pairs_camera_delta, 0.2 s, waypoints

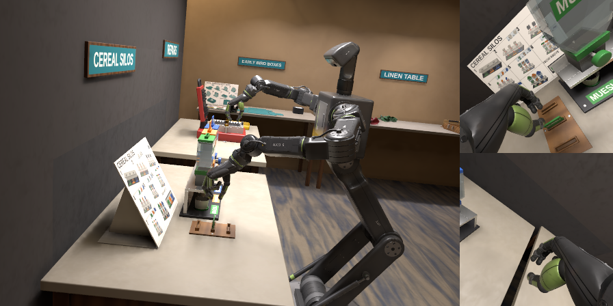R 22 -178 2184, -9 97 23, -99 -11 5, 22, tips 15 28 124, 24 65 125, 6 66 125, -10 40 66, -22 39 60. L -49 150 1467, -11 97 22, 99 11 0, 16, tips 15 -31 125, 24 -63 126, 6 -62 125, -10 -40 66, -22 -39 60. Base. Camera 605, 10 -97 -22

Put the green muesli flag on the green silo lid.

R: position x=+0 y=+0 z=+1 rotation rx=-0.4 ry=-0.2 rz=+0.4 grip=-1 thumb thumb_x=+0 thumb_y=+0 thumb_z=+0 index index_x=+0 index_y=+0 index_z=+0 middle middle_x=+0 middle_y=+1 middle_z=-1 ring ring_x=+0 ring_y=+0 ring_z=+0 little little_x=+1 little_y=+1 little_z=-1 | L: position x=-2 y=+38 z=-3 grip=+1 thumb thumb_x=+0 thumb_y=+0 thumb_z=-1 index index_x=+0 index_y=+0 index_z=+0 ring ring_x=+0 ring_y=+0 ring_z=-1 little little_x=+0 little_y=+0 little_z=+0 | base forward=+1 left=+0 turn_left=+0.0
